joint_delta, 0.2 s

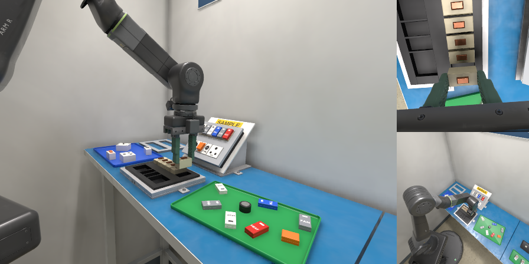R joints 33 39 86 0 55 -98, 442 -325 74, 0 1 -100, 90 -43 -1, 43. Torso joints 453. Camera -59 -587 248, 90 40 -17, 41 -91 4

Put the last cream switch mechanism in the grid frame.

R503501502501493501490
